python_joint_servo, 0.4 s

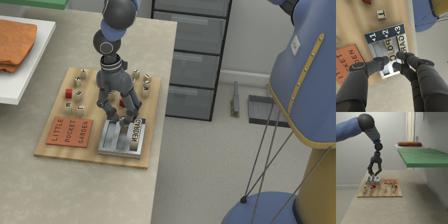R joints 112 16 -110 97 -73 30 25, 724 39 93, -17 5 -98, -80 57 17, 11, tips 0 -18 176, 15 19 178, -15 12 176. Torso joints 544. Base. Camera 955 1358 1148, -22 -76 -61, -97 21 9
arm.servo_j([1.956, 0.284, -1.923, 1.686, -1.268, 0.516, 0.436])
arm.gripper.move(0.011)
arm.move_thumb(0.000, -0.018, 0.176)
arm.move_index(0.015, 0.019, 0.178)
arm.move_middle(-0.015, 0.012, 0.176)
torso.move(0.544)
base.move(0.000, 0.000, 0.000)

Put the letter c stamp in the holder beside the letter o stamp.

arm.servo_j([1.975, 0.275, -1.953, 1.687, -1.231, 0.538, 0.510])
arm.gripper.move(0.000)
arm.move_thumb(0.000, -0.013, 0.173)
arm.move_index(0.015, 0.010, 0.175)
arm.move_middle(-0.015, 0.013, 0.176)
